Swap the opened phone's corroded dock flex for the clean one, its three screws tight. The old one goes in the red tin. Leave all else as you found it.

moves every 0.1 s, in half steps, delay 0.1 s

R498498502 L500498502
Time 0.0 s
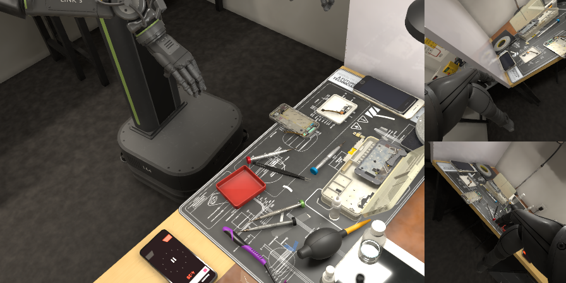C549 R463655433500600500582500442081t513490603i518589604m503590605r489590602l476588586e371589443 L541651495500600500419500558081t513510603i518411604m503410605r489410602l476412586e542583578

B501497498
B504488494
L498500500 B508476489
B512464484
L493500491 B515455479
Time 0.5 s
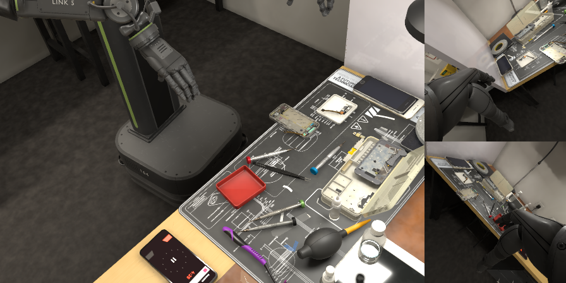C549 R459654427500600500580500440081t513490603i518589604m503590605r489590602l476588586e368589438 L538651487500600500420500560081t513510603i518411604m503410605r489410602l476412586e541583571

B517448476
R498500500 B518443474
B518441473
B518443473
B517447475
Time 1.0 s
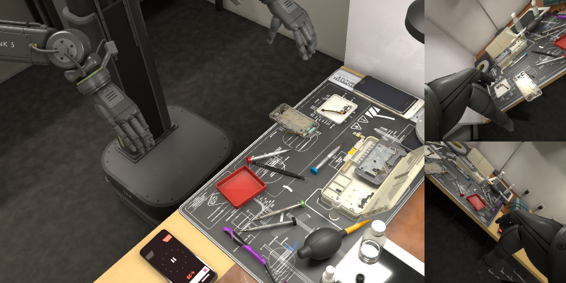C549 R433655391500600500574500432081t513490603i518589604m503590605r489590602l476588586e344589412 L518651442500600500426500568081t513510603i518411604m503410605r489410602l476412586e531583525

B515453478
B512462482
B509472487
B505484493
B504495498
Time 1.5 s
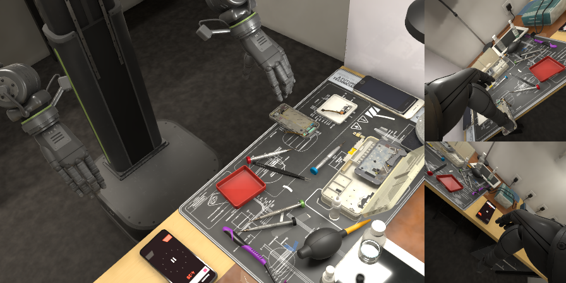C549 R418655372500600500569500428081t513490603i518589604m503590605r489590602l476588586e330589400 L506651419500600501431500572081t513510603i518411604m503410605r489410602l476412586e523583503

B511500500
B521501501
B523501501
B516500500
hold
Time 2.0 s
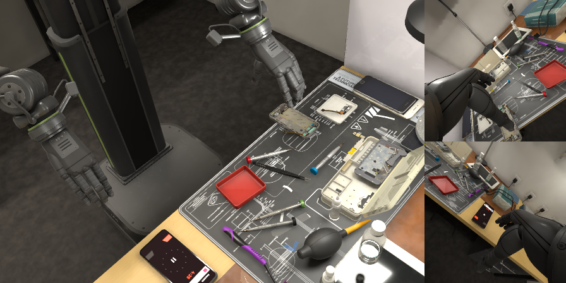C549 R424655367500600500570500428081t513490603i518589604m503590605r489590602l476588586e335589394 L512652413500600500431499572081t513510603i518411604m503410605r489410602l476412586e527583496

hold
hold
hold
hold
hold
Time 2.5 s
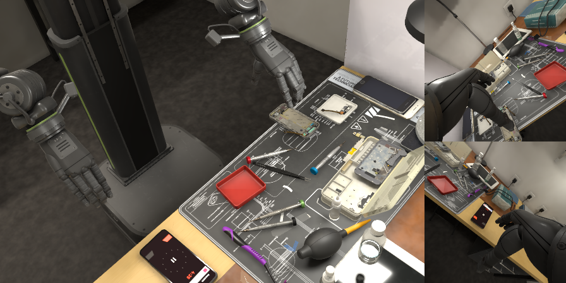C549 R423654367500600500569500428081t513490603i518589604m503590605r489590602l476588586e335589393 L511651414500600500431500572081t513510603i518411604m503410605r489410602l476412586e528583495

hold
hold
hold
hold
hold
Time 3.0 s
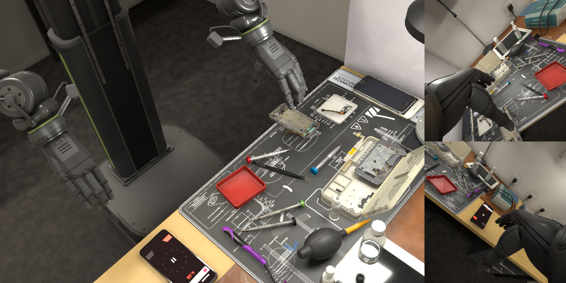C549 R423654367500600500569500428081t513490603i518589604m503590605r489590602l476588586e335589393 L511651413500600500431500572081t513510603i518411604m503410605r489410602l476412586e528583495

hold
Rt506503501i500503499m500501500
Rt531522501i501508497m500508499r500503499
Rt549548489i503521488m500521494r499510496l498504498
Rt544570472i504527481m500528489r497524487l495508494
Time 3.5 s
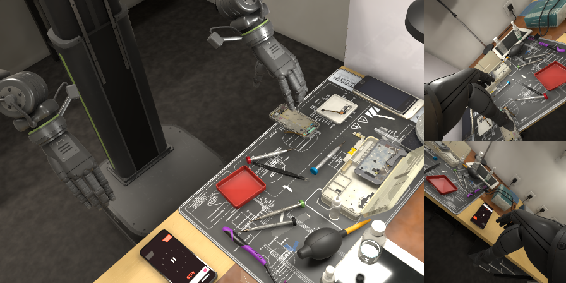C549 R424655366500600500569500428081t530499605i518593603m503594605r489591602l476588586e335589393 L512651413500600500431500572081t513510603i518411604m503410605r489410602l476412586e528583495

Rt512577460i504524481m500526486r496527483l492513488
Rt490556468i502514486m500519486r497519486l492513488
Rt482530482i501503496m500509493r499507493l495507493
Rt488510495i500498502m501502498
Rt496503499i499483510m501490507r500496503l499501499
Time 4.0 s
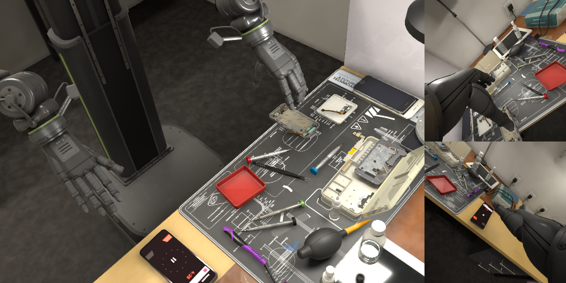C549 R424655366500600500569500428026t552584564i522618585m503626588r486618585l468601575e335589393 L512651413500600500431500572081t513510603i518411604m503410605r489410602l476412586e528583495

Rt501498502i498465509m501469512r501481511l501492505
Rt503496503i498456501m500455506r502464509l503475509
Rt502497503i498467494m500459500r502460503l505462504
Rt503497501m500473493r502467495l504468498
Ri500494497
